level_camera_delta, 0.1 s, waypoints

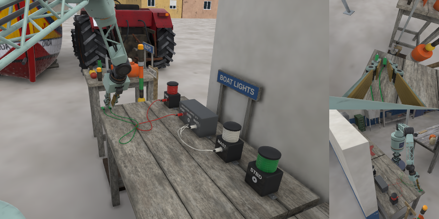R -314 550 1272, -32 83 46, 82 0 57, 26. Camera 599, 1 42 91, 100 -3 0

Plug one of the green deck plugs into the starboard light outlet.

R496514512501497501500
